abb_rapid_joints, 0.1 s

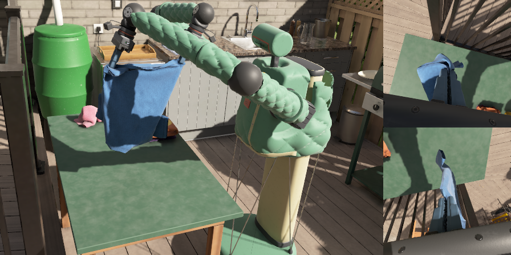R joints 126 26 -79 113 -75 100 -91, 574 41 1381, 42 0 -91, 0 100 0, 3. L joints 122 25 -92 83 -84 91 -122, 867 40 1380, 42 0 -91, 0 -100 0, 3. Torso joints 621. Base. Camera 1232 1521 1856, -40 -81 -44, -91 41 7
T_ROB_R: MoveAbsJ [125.6,26.2,-79.2,113.1,-75.3,100.3,-90.8], vmax, fine, tool0;
T_ROB_R: g_MoveTo 3.2;
T_ROB_L: MoveAbsJ [121.8,25.4,-92.1,82.9,-84.5,91.2,-122.4], vmax, fine, tool0;
T_ROB_L: g_MoveTo 2.7;
Set_torso [620.6];
Set_base [0.0,0.0,0.0];

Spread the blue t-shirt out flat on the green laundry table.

T_ROB_R: MoveAbsJ [125.6,26.2,-79.2,113.0,-75.2,100.4,-90.8], vmax, fine, tool0;
T_ROB_R: g_MoveTo 6.1;
T_ROB_L: MoveAbsJ [121.8,25.4,-92.1,82.9,-84.5,91.1,-122.5], vmax, fine, tool0;
T_ROB_L: g_MoveTo 1.0;
